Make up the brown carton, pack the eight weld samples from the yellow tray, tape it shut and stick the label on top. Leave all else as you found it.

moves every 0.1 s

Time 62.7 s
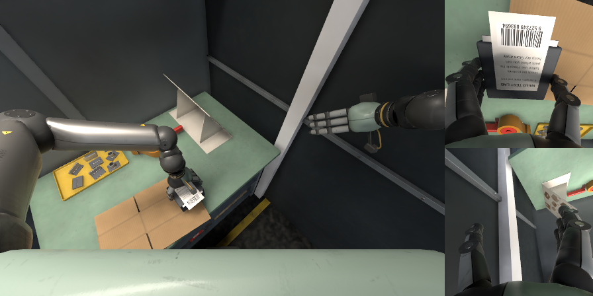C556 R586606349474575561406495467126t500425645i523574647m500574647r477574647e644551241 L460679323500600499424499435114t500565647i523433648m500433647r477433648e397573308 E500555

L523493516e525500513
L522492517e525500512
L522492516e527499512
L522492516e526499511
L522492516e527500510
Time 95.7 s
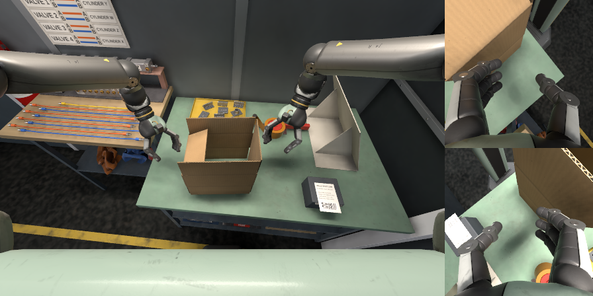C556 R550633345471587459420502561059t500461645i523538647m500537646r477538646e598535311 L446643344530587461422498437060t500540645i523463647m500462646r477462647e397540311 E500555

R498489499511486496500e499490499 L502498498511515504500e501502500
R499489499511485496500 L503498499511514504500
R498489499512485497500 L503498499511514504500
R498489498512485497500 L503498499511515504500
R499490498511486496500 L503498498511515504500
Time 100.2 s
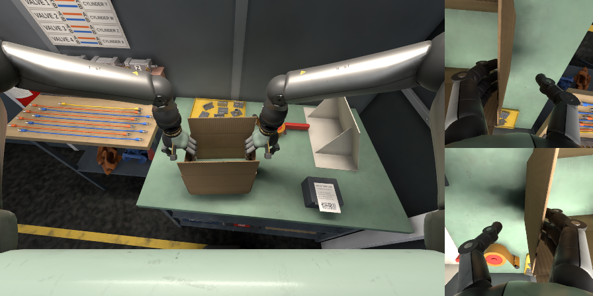C555 R536652346499600500400499499061t500461645i523541647m500540647r477538647e590537315 L458650345501600500400501499063t500540645i523461647m500459647r477458647e404537314 E500555

Ri500495500 Lm500504499r500506500
Ri500493500m500496500 Lr500507500
Li500503500m500505499r500508500
R501499499i500492500m500496500 L496500499m500506500r500509500
R493493499m500495500 L504494499r500510500e509495503
R484484499i500492499 L515485499i500504500m500507500r500510500e516490505
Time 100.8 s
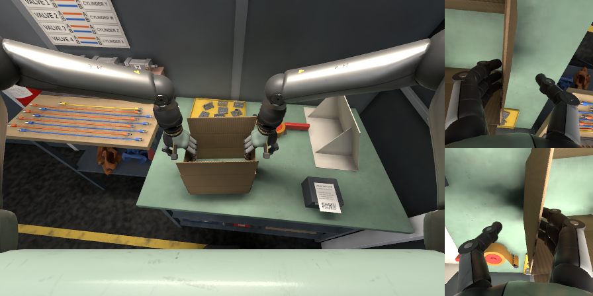C556 R534650346500600500400500499059t500461645i523538647m500537647r477538647e589537315 L460649345501600500400501499059t500540645i523463647m500463646r477461647e405536314 E500555

R478468499i500493499 L522469499i500501500r500508500e517483503
R477456499501500500500 L523456498i500499500m500501500r500507499e515477500
R479450504504500503500i500501500m500502500 L522450495499500497500m500497501r500499500e506475495
R483451510507500505500i500504500 L518451490497500495500m500497500r500495500
R485455514508501506500i500505500m500503500 L515455485496500494500m500497500
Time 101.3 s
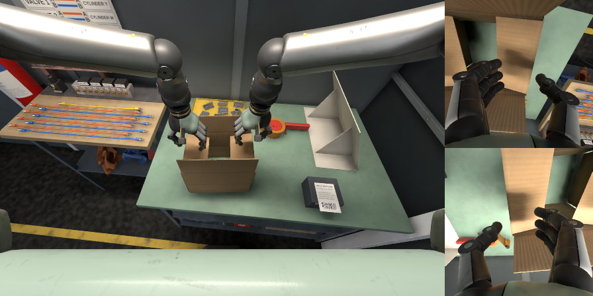C555 R523626349495600507400495499058t500461645i523535646m500536647r477538647e587525313 L472625343505600498400505499059t500540645i523463647m500463647r477465647e408524313 E500555

R484460516509501507500 L515460478496500493500
R484468517509501507500e504488494 L516468469496500493500
R484474519509501506500e500490496 L517474460496500494500
R485481525507501505500 L517482454496501495500
R484487532505500504500 L517488451497501496500e494497495
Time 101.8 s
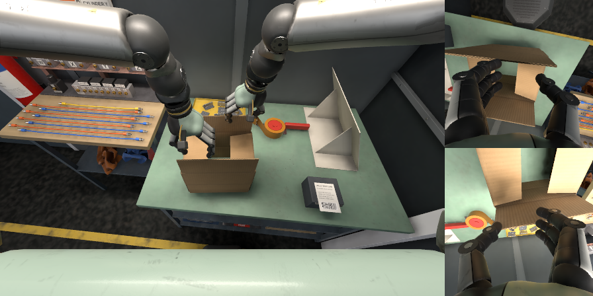C555 R514611362484596522401484499059t500461645i523538646m500538647r477538647e588519310 L481611323516598491401516499060t500540645i523463647m500462647r477463647e401518307 E500555

R483493540503500502500 L517495450498500497500e500496498
R484500543 L517503453
R487516527 L513518471
R492529508 L509529490
R497525493 L505524505
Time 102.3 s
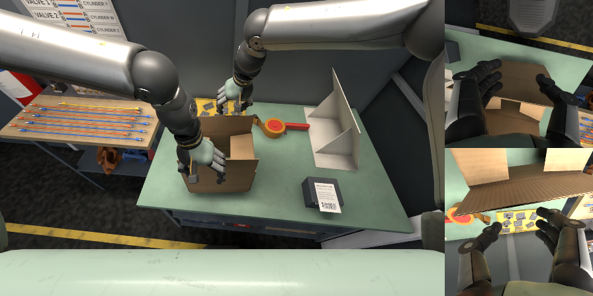C556 R507619376484596523401483499059t500461645i523538646m500538647r477538647e576524316 L488619307518598490402517499060t500540645i523463647m500462647r477463647e405521310 E500555

R501512485501500501500 L502512513
R501504479 L500505515
R501502477e506499498 L500502517
R500505475e506499498 L499504521
R500509475e506502499 L499508523r500499500
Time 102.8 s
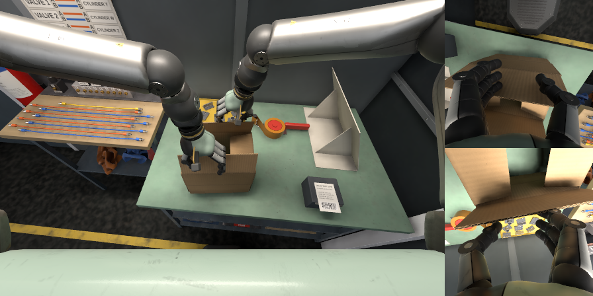C555 R507622366483595524402482499059t500461645i523538646m500538647r477538647e581525315 L488622318518598489402518499060t500540645i523463647m500462647r477462646e406525312 E500555

R500513476 L499512523
R501517478 L499516522
R501520481i500500501 L499519518
R500521484i500499501 L500520514e510508506
R500519489 L500518509e511508506
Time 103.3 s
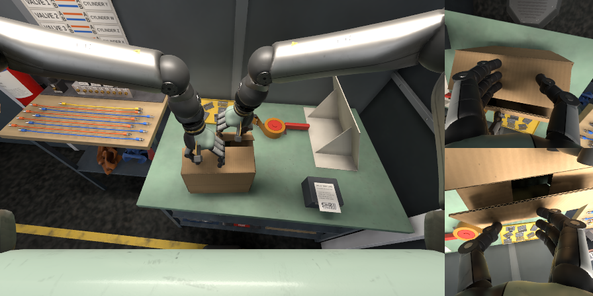C555 R507630357482595524402482499059t500461645i523538646m500538647r477538647e584529316 L487630327518598490402518499059t500539645i523463647m500462647r477462646e408529314 E500555

R501518492 L500516505
R500515495 L500515502
R500513497t500499500 L500513501t500501500
R500508498i500501500
Rt500498500 Lt500501500
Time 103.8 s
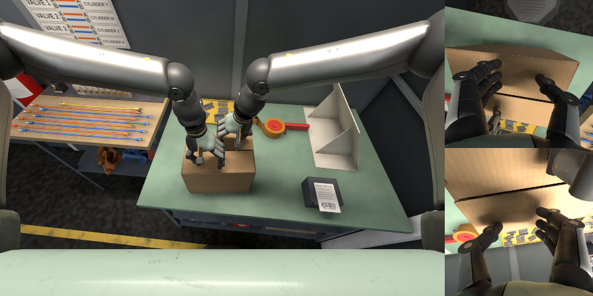C555 R507635356483596524401483498058t500462645i523537647m500538647r477538647e583532317 L487634329517598490401517498059t500539645i523463647m500462647r477462647e411532316 E500555

hold
hold
R503492504t500501500i500499500m500499500 L497493494t500505500i500496500m500497500r500497500
R506482509t500506500i500497500m500497500r500497500 L494482488t500510500i500493500m500493500r500494500
R508475512t500512498i500493499m500494499r500494499e505486494 L492477485t500515500i500490500m500490500r500491500
R509472511t500499501i500498500m500499500r500498500 L491473485t500519500i500489500m500489500r500489500
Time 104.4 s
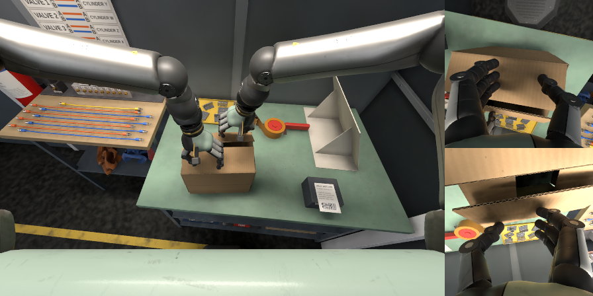C556 R509628358483596524402483499051t500466644i523536647m500535647r477536646e584528314 L485628324517598490402517499072t500546645i523457647m500457647r477457647e406528313 E500555

R516464506t500496501 L484465490t500513500i500489500m500489500r500487500e482479484
R525460501501500500500t500494501 L478459495t500506500r500492500
R536471496504498500500 L485471497t500501500
R544486493507496499500 L495485498
R549495492509496499500e544500473 L501492500
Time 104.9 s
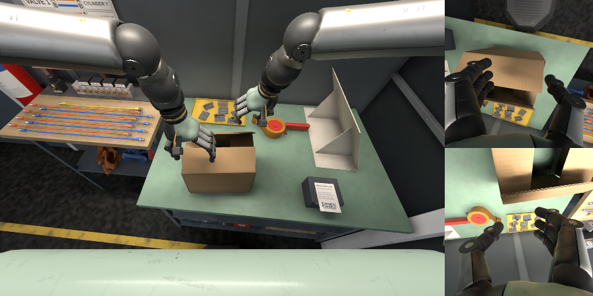C555 R525613360482594529402483495055t500463645i523535647m500535647r477535647e601521305 L478613322518598490402518499093t500556645i523446647m500446647r477446647e398520306 E500555

R549496492509496499500e544502469 L502493501
R547495490509495499500e544507466 L501494499
R545494490509495499500e543512463 L500493498
R546494490509495499500e541515459 L499493498
R547495490509495499500 L499493499
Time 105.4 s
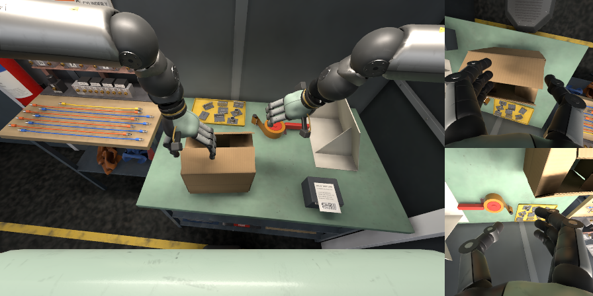C555 R551610355480588543402486483055t500463645i523535647m500536647r477535647e624525284 L478609322518598490402518499093t500556645i523446647m500446647r477446647e397518305 E500555

R546495491509495499500 L499493499
R546495491509496499500e532532451 L500493499
R546495491509496499500e527536449 L500494499
R547495490508495498500 L499493499
R546495490508495498500 L499493499
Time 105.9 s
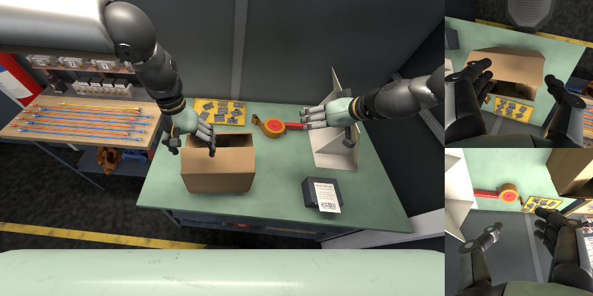C555 R576608351477580555404491472055t500463645i523535647m500536647r477535647e641543255 L478606323518598490402518499093t500556645i523446647m500446647r477446647e397516304 E500555

R542495491508496499500 L499494499
R525497494506498499500 L498496499
R508498498
L498500500
hold
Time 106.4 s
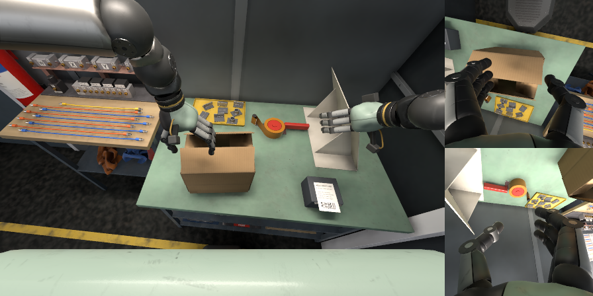C555 R588606349475575561405495468055t500463645i523535647m500536647r477535647e644552241 L478604323518598490402518499093t500556645i523446647m500446647r477446647e396516304 E500555

hold
hold
R499498497 L499499497
L499499497
L498499498
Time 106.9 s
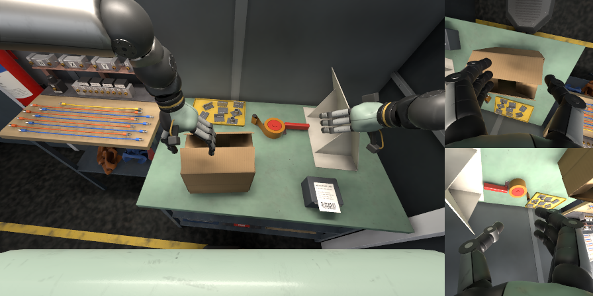C555 R588606349475576561405495468055t500463645i523535647m500536647r477535647e644552241 L478604322518598490402518499093t500556645i523446647m500446647r477446647e396516304 E500555

R498499499
hold
hold
R508499493499507502500 L499499502500502501500
R517499488497514504500 L499500507501504501500
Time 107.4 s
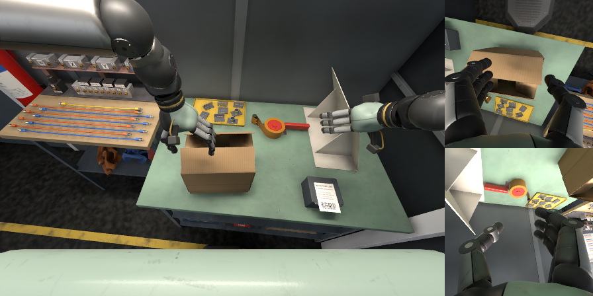C555 R589606348477576561404494472055t500463645i523535647m500536647r477535647e644553240 L478604323517598490401517500093t500556645i523446647m500446647r477446647e397515303 E500555

R522498485497518504500 L499500509501504500500
R521498486497518504500 L498500508501504500500
R521498486497518504500 L498499508501505501500
R520498487497517504500 L498499508501505501500
R520499487497517504500 L498500509501504501500
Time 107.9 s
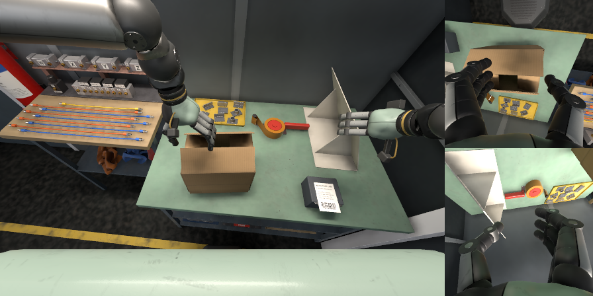C555 R602606341491578562401485505055t500463645i523535647m500536647r477535647e644557233 L477604328515598490402516509093t500556645i523446647m500446647r477446647e400515305 E500555

R521499487497518504500e499507496 L498500509501504500500
R521498487497518503500 L499500508501504500500
R520498487497518503500 L498500508501504501500
R520499487497517504500 L498500508502504501500e508496502
R520498487497517504500 L498499509502504500500e508495501
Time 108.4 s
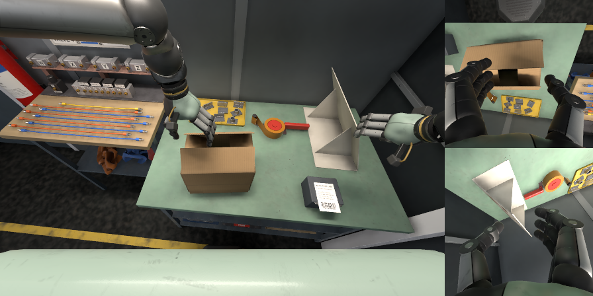C555 R614606335505581558410479538055t500463645i523535647m500536647r477535647e643560229 L477605334513599491402514517093t500556645i523446647m500446647r477446647e403514306 E500555

R521498487497518504500e501494499 L498499508501504500500
R521498487497518503500e501492500 L498500508501505501500
R520499487497517503500e501493500 L498500508501505501500
R520497488498517504500e500490501 L499500508501504501500
R519499488497517504500e501485499 L499500508501504500500e506500503
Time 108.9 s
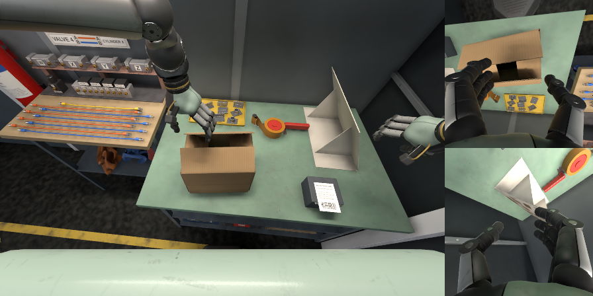C555 R626605328517585550429475566055t500463645i523535647m500536647r477535647e643557228 L476604339511599491404513525093t500556645i523446647m500446647r477446647e407512307 E500555

R518498489497515503500e501481500 L498499507501504500500e502500502
R518498488497515503500e500480499 L498499507501503501500e507499503
R517498489498515503500e500481500 L498500507501503501500e508499503
R519498489497516503500e500481500 L499500508501504501500e507498502
R520498488497516503500e499482501 L499500507501504500500
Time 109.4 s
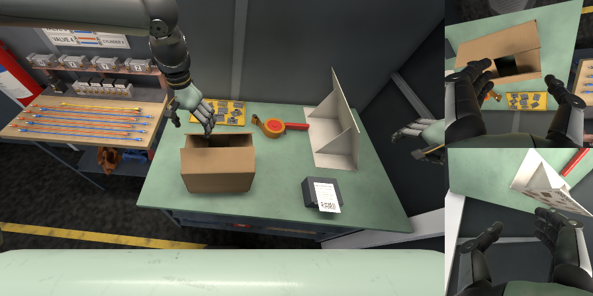C555 R637605322524589539453475585055t500463645i523535647m500536647r477535647e643547226 L476605344509599492406511532093t500556645i523446647m500446647r477446647e410512308 E500555

R521498487497517503500e499482500 L498499508501504500500
R521498487497517504500e498481503 L498499508501504501500
R521498487497518504500e498481504 L498499508501505501500
R521498487497518504500e498483504 L498500508501505501500
R521498487497518504500e498485505 L498500509502504500500
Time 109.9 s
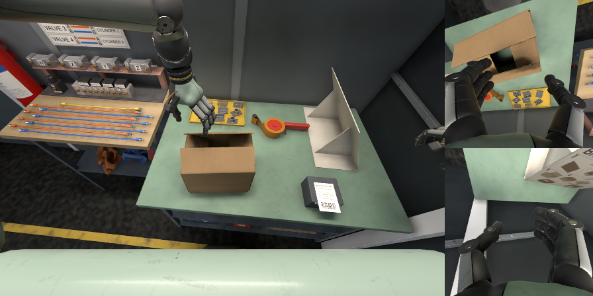C555 R649605316528593525485478596055t500463645i523535647m500536647r477535647e642536226 L476605349507599493409510540093t500556645i523446647m500446647r477446647e413511309 E500555

R521498487497517503500e498486506 L498499509502504500500
R521498487498517503500e498488506 L498499509501504501500
R521498488498517504500e498488507 L498500508501504501500
R518498489498515503500e498490508 L499500506501504500500
R509498493499508501500e499496506 L499499503
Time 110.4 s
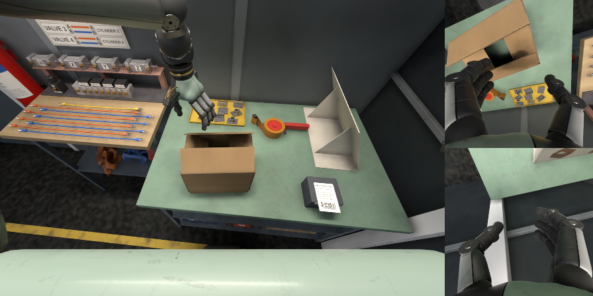C555 R661605309527595512517483597055t500463645i523535647m500536647r477535647e640529229 L475605354506600494412508547093t500556645i523446647m500446647r477446647e416511310 E500555

Re500500504 L498499500
R498499498500500500500
hold
hold
hold
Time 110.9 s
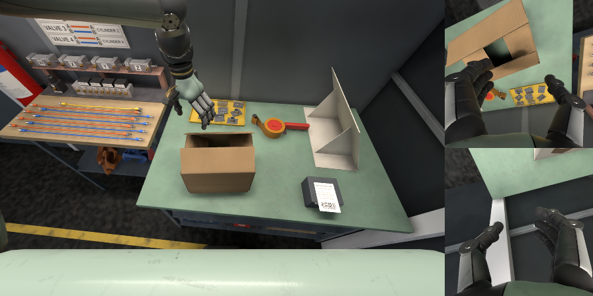C555 R661604309527596511520483597055t500463645i523535647m500536647r477535647e640528229 L475605354506600494412508547093t500556645i523446647m500446647r477446647e416510310 E500555

R499500499 L499500500
hold
R498499499
R498499499
hold
hold
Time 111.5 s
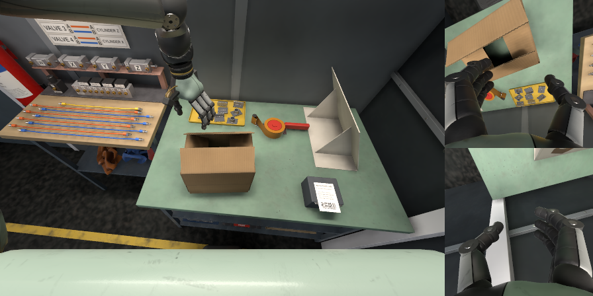C555 R661605309527596511519483597055t500463645i523535647m500536647r477535647e640529229 L475605354506600494412508547093t500556645i523446647m500446647r477446647e416510310 E500555

B500499505
B500498514
B500497526
B500495537
L498500499500500500500 B500493547
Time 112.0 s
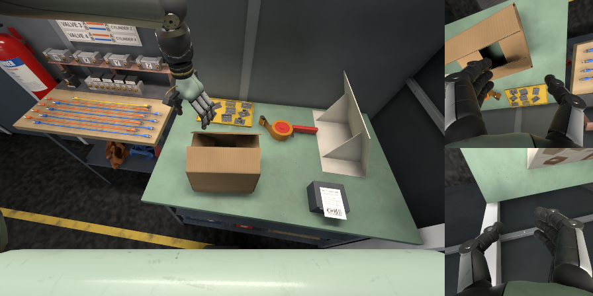C555 R661605309527596511519483597055t500463645i523535647m500536647r477535647e640529229 L475605354506600494412508547093t500556645i523446647m500446647r477446647e416511310 E500555

B500492556
B500491563
B500490571
B500489574
B501489577
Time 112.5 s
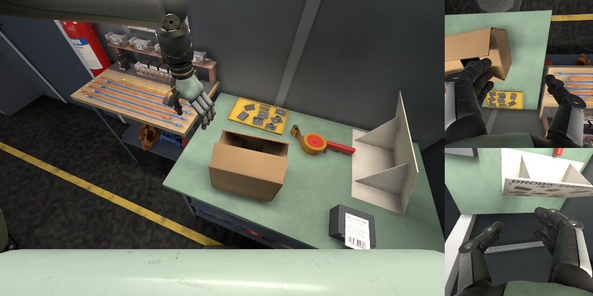C555 R661605309527596511519483597055t500463645i523535647m500536647r477535647e640529229 L475605354506600494412508547093t500556645i523446647m500446647r477446647e416510310 E500555

B501489578
B500489577
B500490574
B500491570
B500491563
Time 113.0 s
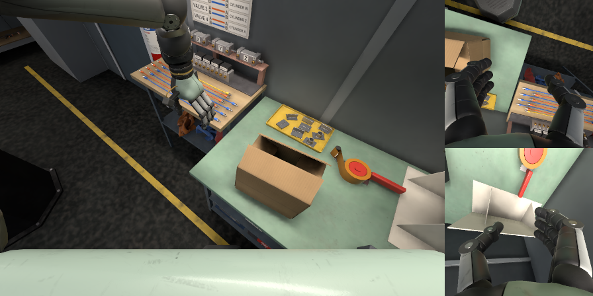C555 R661605309527596511519483597055t500463645i523535647m500536647r477535647e640529229 L475605354506600494412508547093t500556645i523446647m500446647r477446647e416510310 E500555

B500492555
B500493546
B500495535
B500497524
B500498513
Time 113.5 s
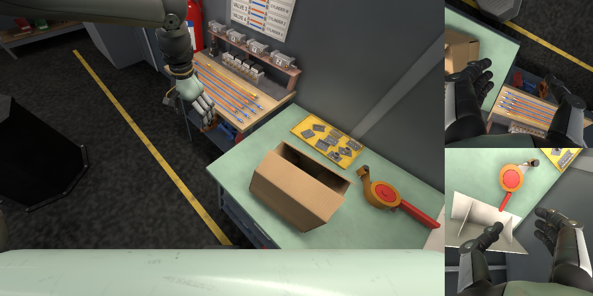C555 R661605309527596511519484597055t500463645i523535647m500536647r477535647e640529229 L475605354506600494412508547093t500556645i523446647m500446647r477446647e416510310 E500555

hold
hold
hold
hold
hold
